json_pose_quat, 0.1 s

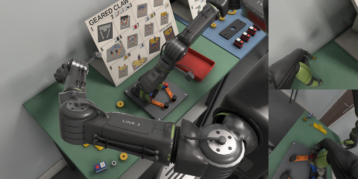R 372 49 46, 2 -1 -100, 17 99 0, 6, tips 15 34 125, 24 55 125, 6 56 125, -10 42 56, -22 42 51. L 648 223 36, -1 0 -100, -100 0 1, 55, tips 15 1 124, 15 -95 126, 6 -44 74, -10 -40 66, -22 -39 60. Base. Camera 16 492 915, 40 -40 -82, -70 -71 0
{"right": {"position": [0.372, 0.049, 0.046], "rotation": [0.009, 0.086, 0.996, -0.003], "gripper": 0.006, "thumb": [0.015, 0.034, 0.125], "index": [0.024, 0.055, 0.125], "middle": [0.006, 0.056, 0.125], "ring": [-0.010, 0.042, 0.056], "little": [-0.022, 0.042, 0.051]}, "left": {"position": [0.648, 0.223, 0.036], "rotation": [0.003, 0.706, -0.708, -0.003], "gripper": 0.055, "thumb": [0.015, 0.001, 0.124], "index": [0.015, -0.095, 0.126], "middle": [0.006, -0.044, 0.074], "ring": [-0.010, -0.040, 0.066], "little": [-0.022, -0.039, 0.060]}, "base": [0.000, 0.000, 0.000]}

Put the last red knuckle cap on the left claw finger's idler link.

{"right": {"thumb": [0.015, 0.033, 0.125], "index": [0.024, 0.056, 0.125], "middle": [0.006, 0.057, 0.125], "ring": [-0.010, 0.043, 0.056], "little": [-0.021, 0.041, 0.051]}, "left": {"index": [0.015, -0.095, 0.125], "middle": [0.006, -0.043, 0.074], "little": [-0.021, -0.039, 0.060]}}
